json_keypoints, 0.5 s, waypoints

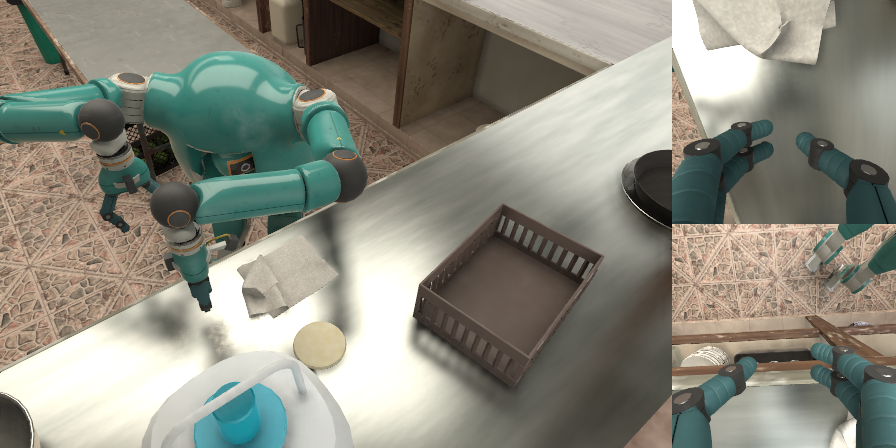R 425 -72 112, 0 0 -100, -70 71 0, 50, tips 0 -34 146, 12 33 147, -12 33 147. L 564 101 70, 0 -1 -100, 85 53 0, 21, tips 0 20 146, 12 -18 147, -12 -17 146. Camera 1063 427 816, -69 -11 -71, -15 99 0
{"right": {"points": [425.1, -71.9, 232.1, 449.7, -97.1, 112.2, 400.4, -47.3, 112.1], "thumb": [0.0, -34.4, 145.7], "index": [11.5, 32.8, 146.6], "middle": [-11.5, 32.8, 146.6]}, "left": {"points": [564.1, 102.0, 189.8, 581.5, 111.9, 69.7, 547.1, 90.2, 69.8], "thumb": [0.0, 20.0, 145.6], "index": [11.5, -18.4, 146.7], "middle": [-11.5, -17.2, 146.4]}}

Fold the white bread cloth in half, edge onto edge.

{"right": {"points": [425.2, -71.7, 232.1, 449.9, -97.0, 112.2, 400.4, -47.1, 112.0], "thumb": [0.0, -35.1, 145.4], "index": [11.5, 33.2, 146.9], "middle": [-11.5, 33.2, 146.9]}, "left": {"points": [503.4, 177.4, 183.8, 527.2, 181.7, 63.7, 478.2, 172.4, 64.0], "thumb": [0.0, 24.1, 145.3], "index": [11.5, -23.1, 146.4], "middle": [-11.5, -22.9, 146.4]}}
